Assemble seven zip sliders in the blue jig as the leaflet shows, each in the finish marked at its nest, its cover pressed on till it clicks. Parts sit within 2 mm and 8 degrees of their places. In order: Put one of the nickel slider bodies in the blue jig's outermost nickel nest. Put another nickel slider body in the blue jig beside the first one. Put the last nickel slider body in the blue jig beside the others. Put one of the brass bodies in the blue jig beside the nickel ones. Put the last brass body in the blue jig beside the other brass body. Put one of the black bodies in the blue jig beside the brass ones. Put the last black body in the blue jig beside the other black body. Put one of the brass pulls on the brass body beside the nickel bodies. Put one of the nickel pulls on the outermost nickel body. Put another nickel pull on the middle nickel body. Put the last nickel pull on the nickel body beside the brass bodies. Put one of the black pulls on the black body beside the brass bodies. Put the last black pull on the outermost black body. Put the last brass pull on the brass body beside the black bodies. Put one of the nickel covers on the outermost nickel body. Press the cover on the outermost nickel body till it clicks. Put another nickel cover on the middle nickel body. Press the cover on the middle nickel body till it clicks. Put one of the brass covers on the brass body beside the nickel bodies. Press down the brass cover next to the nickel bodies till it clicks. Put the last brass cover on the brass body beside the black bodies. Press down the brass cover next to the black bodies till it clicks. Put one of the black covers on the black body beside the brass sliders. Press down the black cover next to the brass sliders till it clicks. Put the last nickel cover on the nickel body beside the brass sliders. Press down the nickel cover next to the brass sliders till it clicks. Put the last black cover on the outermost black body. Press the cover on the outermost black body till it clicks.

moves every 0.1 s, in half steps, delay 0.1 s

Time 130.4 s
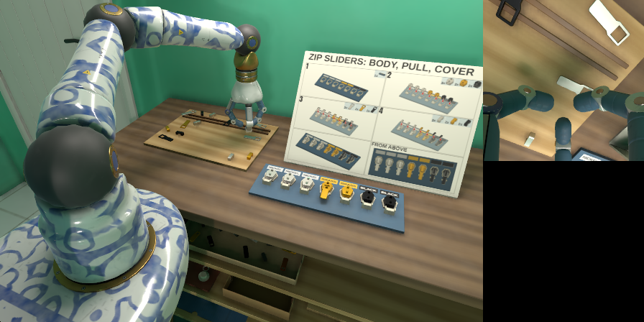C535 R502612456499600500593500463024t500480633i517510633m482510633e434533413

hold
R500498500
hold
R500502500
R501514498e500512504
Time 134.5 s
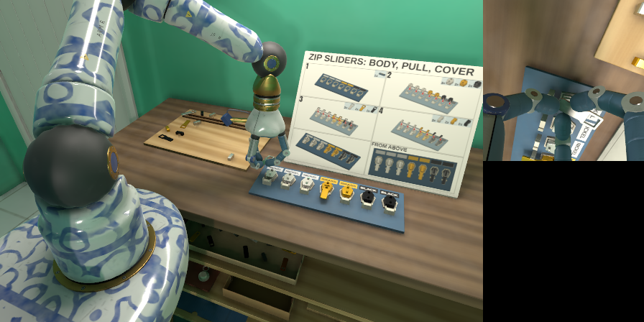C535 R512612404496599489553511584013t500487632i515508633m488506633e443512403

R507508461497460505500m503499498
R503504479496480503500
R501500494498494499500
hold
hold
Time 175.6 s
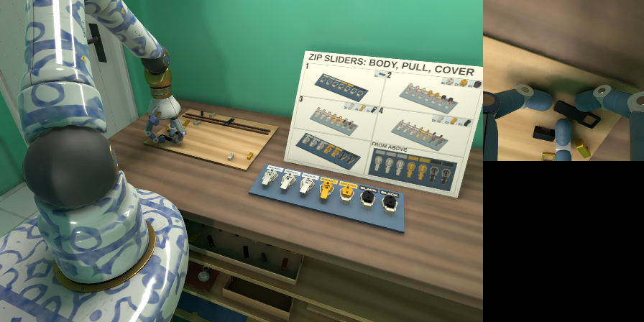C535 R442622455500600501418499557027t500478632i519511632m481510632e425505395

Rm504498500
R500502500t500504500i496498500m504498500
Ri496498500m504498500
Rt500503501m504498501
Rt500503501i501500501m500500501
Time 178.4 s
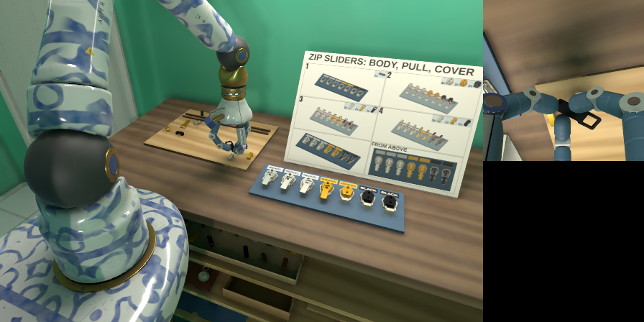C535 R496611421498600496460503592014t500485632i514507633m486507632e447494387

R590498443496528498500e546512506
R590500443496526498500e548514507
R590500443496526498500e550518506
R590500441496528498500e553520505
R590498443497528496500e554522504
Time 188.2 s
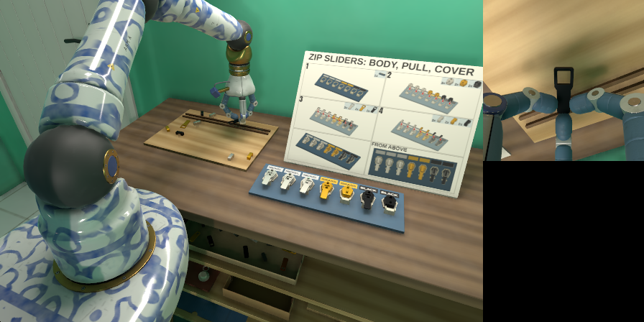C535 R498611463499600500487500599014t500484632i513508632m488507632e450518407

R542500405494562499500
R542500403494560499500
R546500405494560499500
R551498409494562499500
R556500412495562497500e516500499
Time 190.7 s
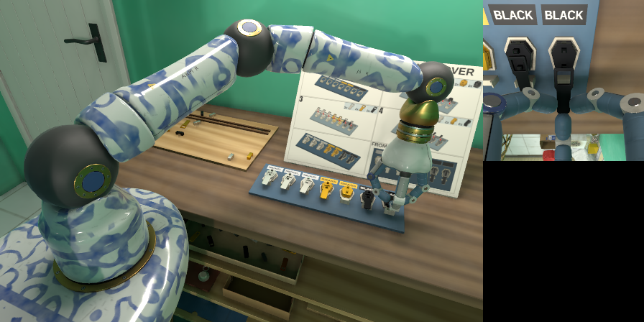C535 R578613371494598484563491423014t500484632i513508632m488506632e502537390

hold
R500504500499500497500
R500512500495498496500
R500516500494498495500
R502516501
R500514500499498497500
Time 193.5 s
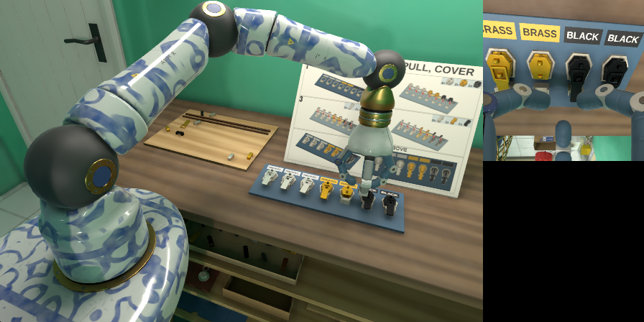C535 R563611383498599483569489428032t500476632i521512633m479512632e487531400

R415500566503490504500
R415502566504490502500
R417500567504488502500e420482519
R414498567503488504500e423490516
R417500567503490504500e426488511
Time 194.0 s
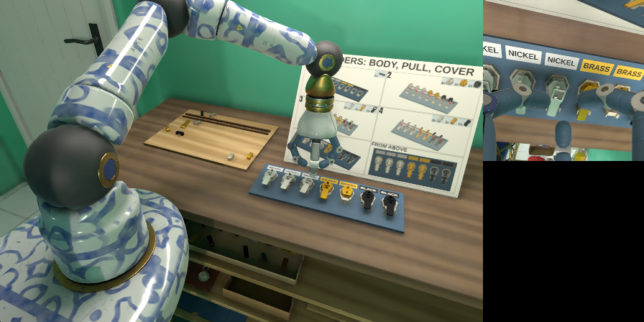C535 R539611402499599486576492436033t500476632i521512633m478512632e464524407

R417500567504490502500e429486506
R419500567504490502500e430488502
R419500567504488502500e434492499
R419500567504488502500e437494496
R420500570505490503500e441496494
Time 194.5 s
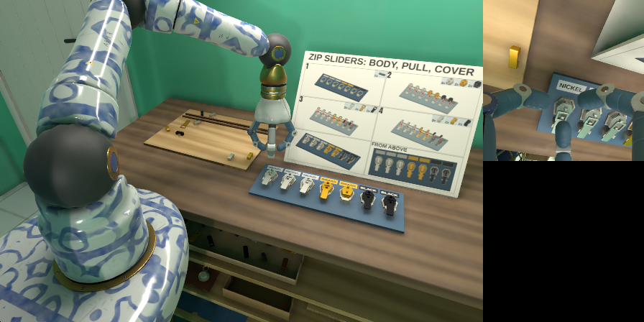C535 R513611422500599489584494445033t500476632i521512633m478512632e440520408

R421500571505490503500e445498494
R421500571504488502500e450500494
R421500571504488502500e452502493
R421500571504490502500e456506494
R421500571506490501500e459508493
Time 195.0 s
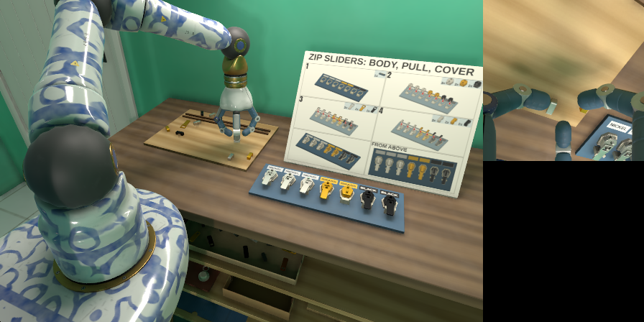C535 R493611440500600492588497453033t500476632i521512633m478512632e428521407

R421500573506488501500e463508493
R421498573504488500500e469510496
R423500572504490502500e471516500
R423500572506490501500e475520501
R423502572506488501500e479520501
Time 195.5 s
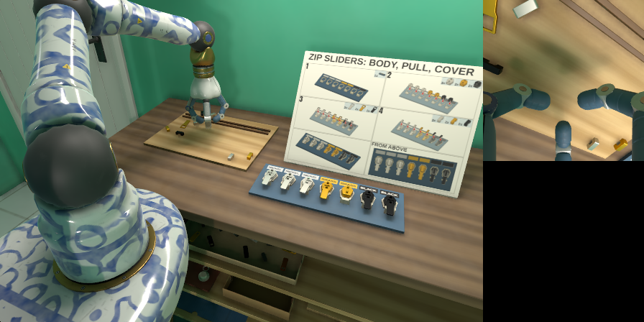C535 R471611460500600496593498463033t500476632i521512633m478512632e418524406

R429504565506488501500e485520504
R436506558506490501500e488520506
R451508545504492500500
R467510531504494500500
R483506516504496502500
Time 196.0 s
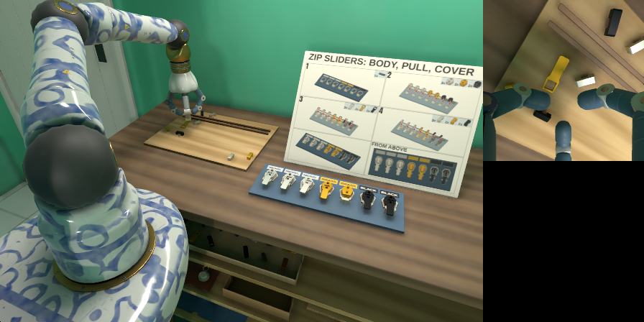C535 R452613477501600500596499472033t500476632i521512633m478512632e413531407

hold
R500500500
hold
R500502500
R502514501
R501528503499500502500
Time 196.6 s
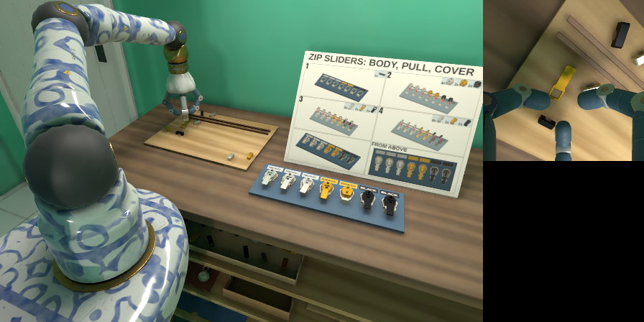C535 R452613477500600501596500473033t500476632i521512633m478512632e413531407

R499534502497500501500
R499534502
R500528500
R501518498
R501508498
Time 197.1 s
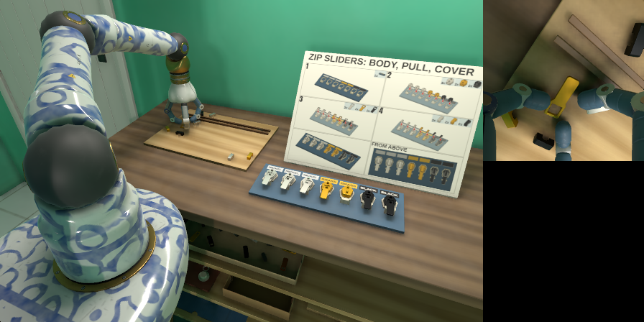C535 R451622478499600500596500473033t500476632i521512633m478512632e414536410

hold
R500502500499500502500t500499501m500500501
Rt500506501i496498501m504498501
hold
Rm504498500
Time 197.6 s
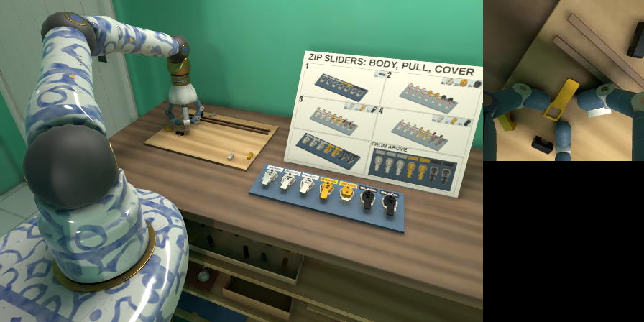C535 R452622478499600500596501473029t500479633i520511632m480511632e415536410

Rt500503500i496497500m504498500
Rt500498500i496497500m500499500
Ri496497500m499500500
Ri496497500
Ri496497500
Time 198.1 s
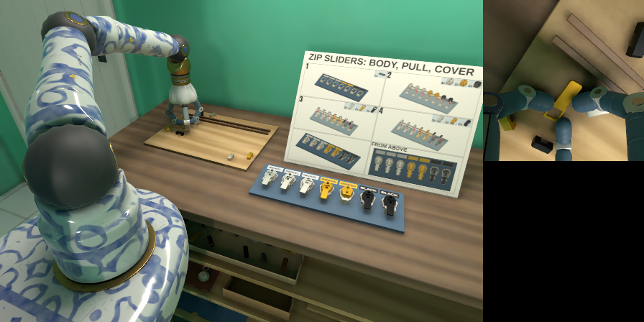C535 R452622478499600500596501473023t500480632i515509632m482510632e415536410

Ri496497500
Ri500499500m501500500
Rt500503499i499499499m503498499
hold
hold
hold
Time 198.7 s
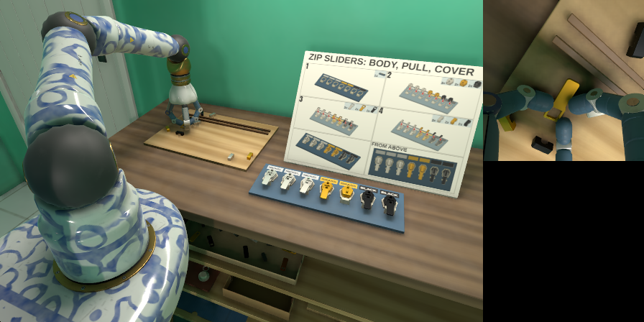C535 R452622478499600500596501473020t500480632i512508632m484510632e415536410

R498494499i498498499
R501482498500498500500m501497499
R507464495500494500500e498486495
R516452485500486500500
R540458464498468499500
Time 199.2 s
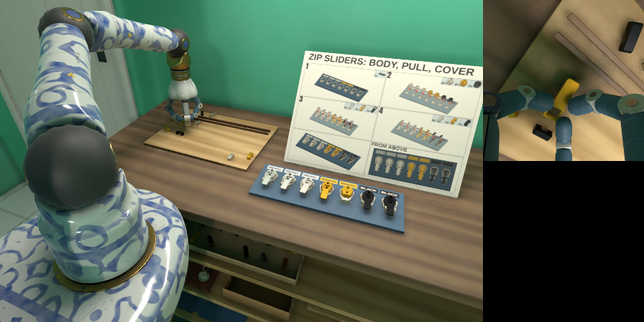C535 R453617477499600500597501476019t500480633i511507632m484509632e415534409

R563470444497450501500i499498499m502499499
R573484435496442503500
R577494433497440501500e529460490
R577500433497438501500e533466491
R576500430497438501500e539466492
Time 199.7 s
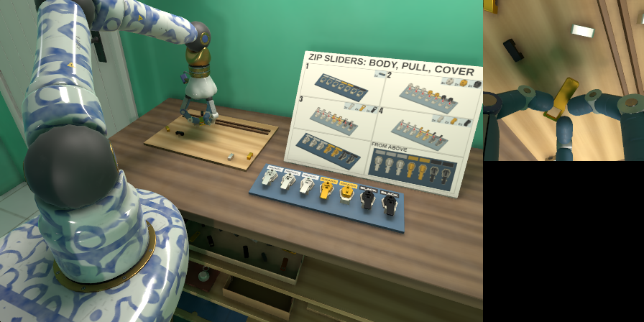C535 R473611459498600499595502532018t500480633i511507632m485510632e422520405

R578500431497440501500e544468492
R577500433497440501500e550470493
R577500433497438501500e553472492
R575498432498440504500m500498500e556474489
R574498434498440504500e559476488
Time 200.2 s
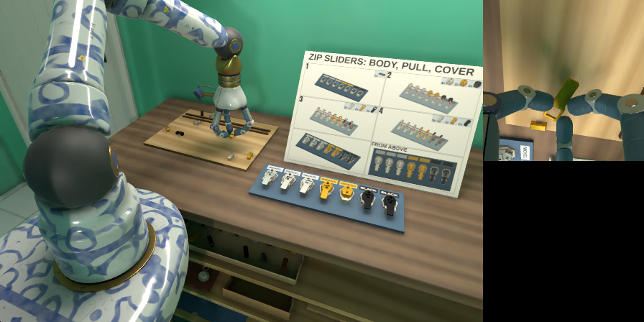C535 R492611442498600497566504575018t500480633i511507632m485510632e433512403

R576500434499440502500e560478487
R575500432499440502500e561480485
R575500432499440502500
R576500434499438502500
R576498434498438504500
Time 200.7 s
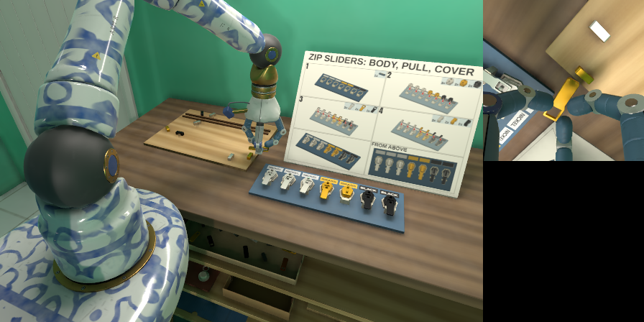C535 R516611422498600496507504600018t500480633i511507632m485509632e454505397

R576498434498440504500
R574500434501440503500e562496477
R574500434501440503500e560500476
R577498433501440503500e565502471
R577500433500440504500
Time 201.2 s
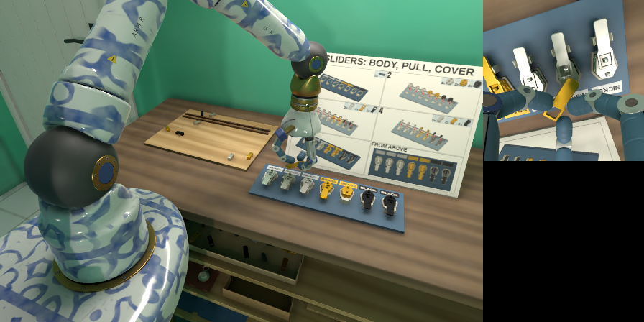C535 R537611403497600495451503587018t500480633i511507632m485509632e473504390

R573502435500440504500
R569506440501440503500
R562508445501440503500
R547510458501450503500
R531512473502462501500e528512487
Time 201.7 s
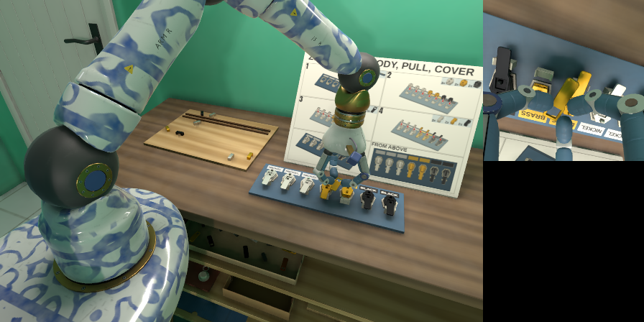C535 R555613388496600494413500548018t500480633i511507632m485509632e490507380

R516508485502480501500t500503498i500498499m499498499
R506502496500494500500
hold
Rm501499499
R498500499499500497500
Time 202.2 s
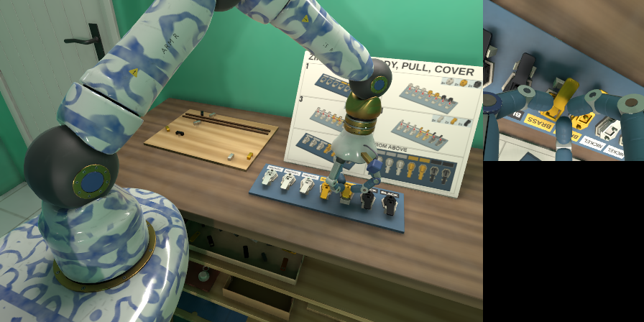C535 R557614386496600494408499540018t500480633i510507631m485509631e492508380

R498506499496498489500
R497512501495494482500
R497514501497494488500
R500514500
R500512500
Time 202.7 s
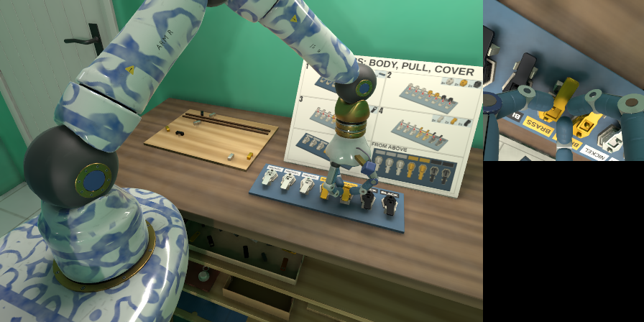C535 R557617386506599491407508537018t500480633i511507632m485510631e489507382

R500506500
R500502500
Rt500502499i499499499m500499500
Rt500501500
Rt500499500i501500500m499500500
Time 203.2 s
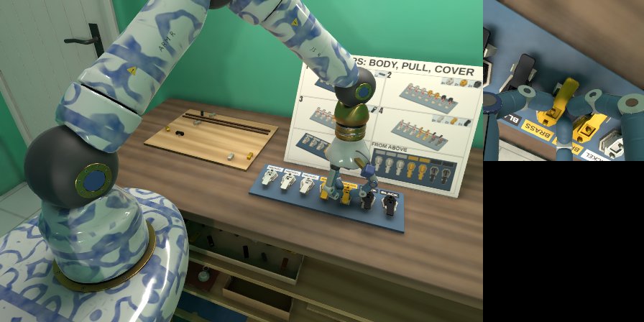C535 R558618386506599491407508537018t500480633i511507631m485510631e489508382

Rt500498500i502501500m499501500
Rt500497500m498502500
Rt500499500i502501501m499501500
hold
hold
R500488500i502501501
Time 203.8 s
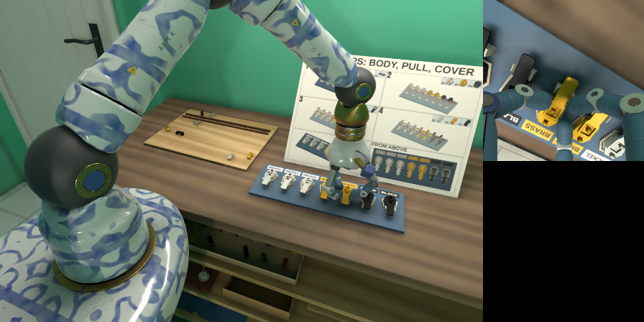C535 R558618386506599491407508537022t500478633i512508631m484511631e489508382

R496476503
R478470514i504502501
R456470527t500502500m500499501
R434478541502500501500
R418488551503502504500m499499501e444474511
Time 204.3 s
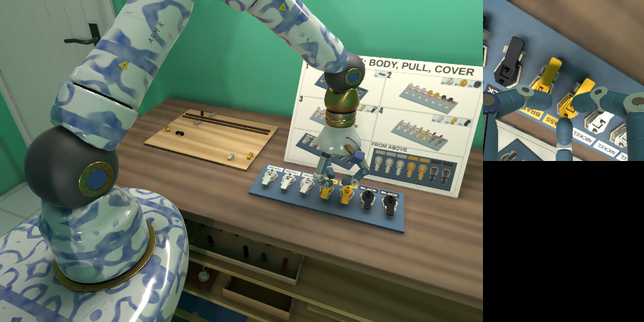C535 R548611392506600492407508537024t500479633i516510633m484510632e480501382

R412494558503502504500e442480514
R411498559503500504500e445482509
R410500557503500504500e448484506
R410500557503500504500e450486507
R410500557505500504500e453488506
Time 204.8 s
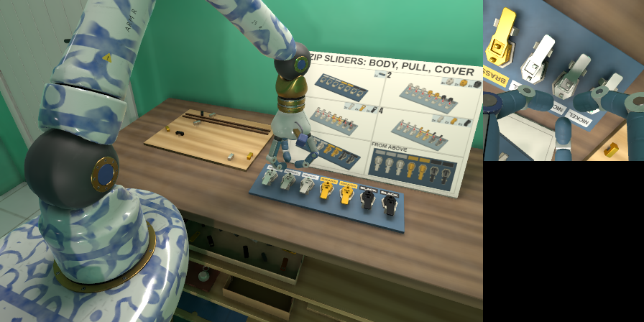C535 R523611408503600495408505538024t500480633i517510633m483510632e464496384

R412500558
R412500558503500504500
R413502556503500504500
R418502551503500504500
R426502547505500504500
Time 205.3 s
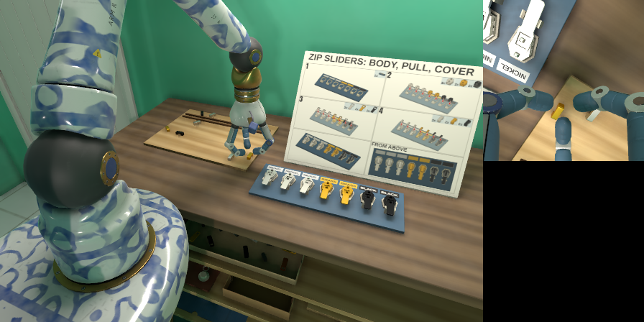C535 R501611422501600497407502538024t500480633i517510633m483510632e454494385

R444504538e474502508
R461506526e480504508
R481504513e491502505
Re500502500
R500500500
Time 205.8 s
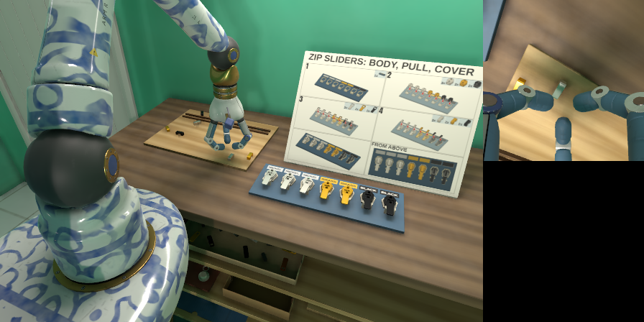C535 R489612429500600499408500538024t500480633i517510633m483510632e448494387

R500500500502500501500
hold
hold
R503510499
R503522499
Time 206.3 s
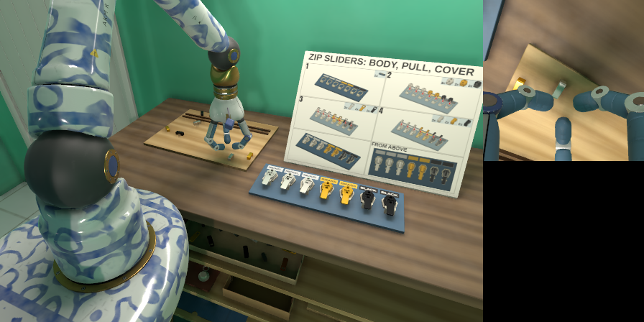C535 R489613429499600500407499538024t500480633i517510633m483510632e448495387

R503530499501500498500
R503528499
R501522498
R500514500
R500506500
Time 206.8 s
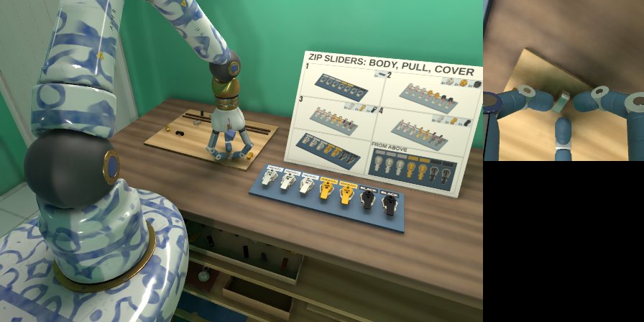C535 R490620429500600500407500538024t500480633i517510633m483510632e450498390

hold
hold
Rt500505500i496497500m504498501
hold
Rt500505500i496497500m505498500
Rt500504500i495497500m505497500
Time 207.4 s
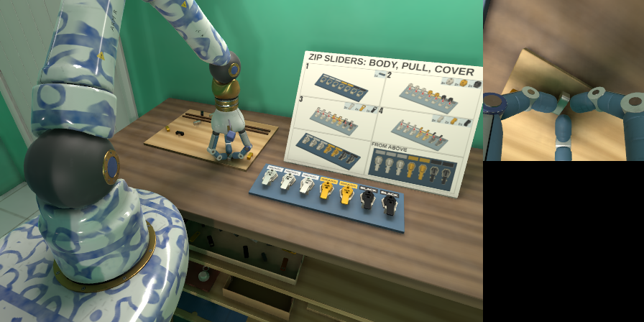C535 R490620429500600500407500538015t500485633i513508633m487508633e450498390

Rt500504500i495497500m505497500
Rt500499500i499500500m505497500
Rt500499499m506496499
Ri501500499m506496498
Rt500504498i496497498m502498497
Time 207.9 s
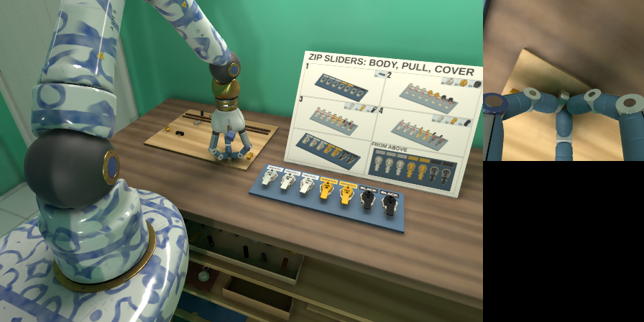C535 R490620429500600500407500538009t500484633i511507633m493505634e450498390

hold
Rm501498497
Rm501497498
hold
hold
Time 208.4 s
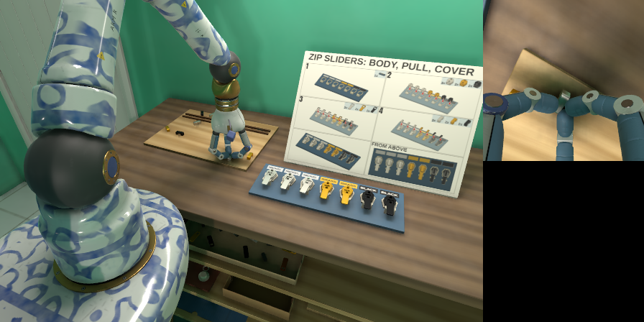C535 R490620429500600500407500538007t500485633i508506632m493506633e450498390

R500492500
R500482500
R504468495
R515458487e493480479
R537466469
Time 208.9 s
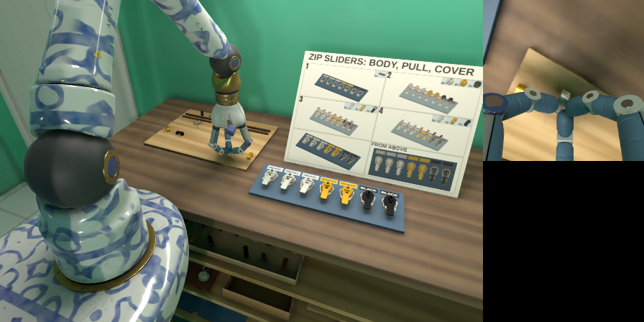C535 R491615429500600500407500538007t500485633i508506632m493506633e450496388

R555478455499498497500
R567488448498498495500
R568496446
R563504448497500496500
R556506454498498495500
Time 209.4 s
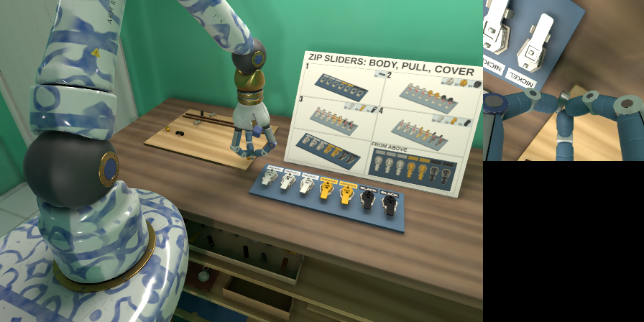C535 R507611416503600500407503537007t500485633i508506632m493506633e456492382

R542506463e518504500
R530506475499500497500
R517504488
hold
hold
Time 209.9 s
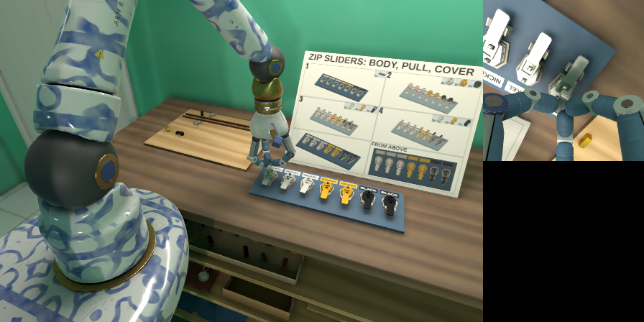C535 R516612408505600499407505536007t500485633i508506632m493506632e461493382

hold
hold
R500506500498500495500
R499514502495498491500
R499516502496500494500
R500516500497500496500
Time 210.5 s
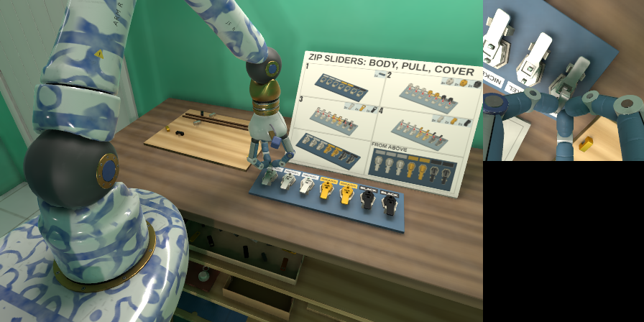C535 R516614409509600497407510536007t500485633i508506632m493506632e459494384

R500512500
R500508500
hold
Ri499498498
Rt500502499i501499499m499498499
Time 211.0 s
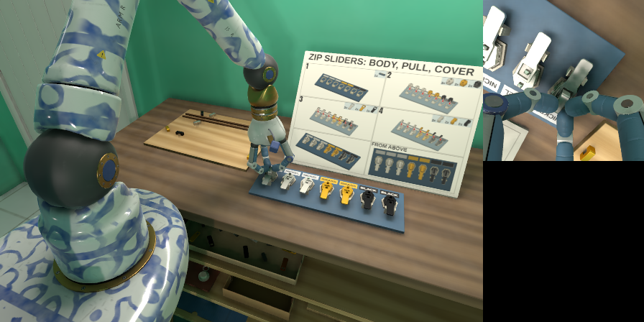C535 R516617409510599496407511536007t500485633i508506632m493506632e460495385

R500500500t500500499i504501500m495501500
Rt500498499i506502500m493502500
Ri506502501m493502501
hold
hold
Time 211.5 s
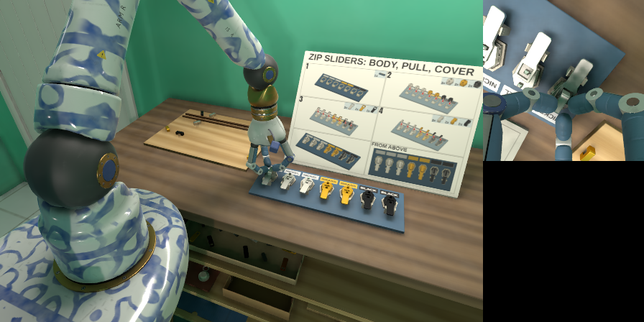C535 R516617409510599496407511536015t500484632i513508632m487507632e460495385

hold
hold
R500490500
R501482498502500501500t500503501i497499500m503499500
R508486493506502512500t500505501i495498500m505498500
R517496488508504520500t500505500i495497500m505497500
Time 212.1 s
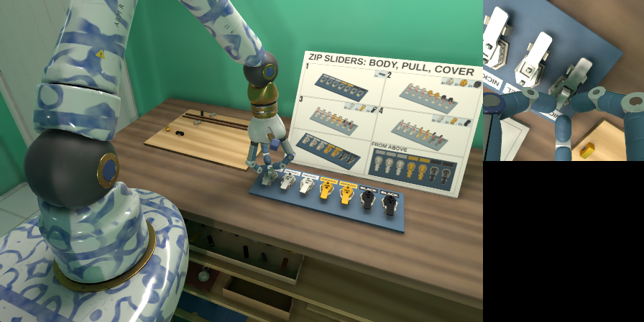C535 R516615409510599497407510536017t500484633i514508633m486508633e459494384

R515502492506502516500t500505500i495497500m505497500
R504502497t500505500i495497500m505497500
R499506502t500505500i495497500m505497500
R500510500t500505500i495497500m505497500
R501514498t500503498i496498497m504498497
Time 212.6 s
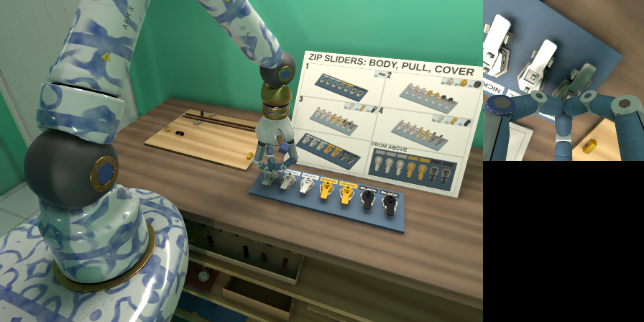C535 R518615407500600500407500537001t500492633i507504633m493504634e466495382

R500518500t500504497i495497496m505497496
R500520500
R500518500m505498498
R501518498i495498499
R503516499
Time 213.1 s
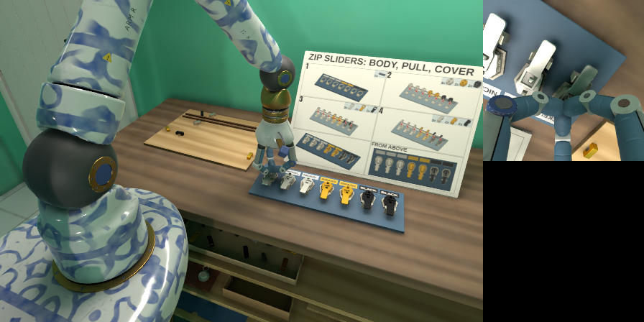C535 R518617407500600501407499537000t500493633i507503632m493503632e467495383

R503502499
R501488498t500502499m505499499
R500482500t500499499i499500499m501500499
R500480500t500492500i506504499m494504499
R500486500t500487501i510506500m490507500
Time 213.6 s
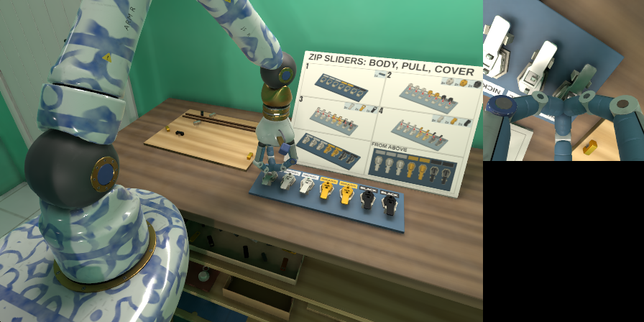C535 R518614407500600501407500537000t500492633i507504633m493503633e466494381

R500490500t500489500i510506500m490506500
Rt500495499i506503500m494503500
hold
hold
hold
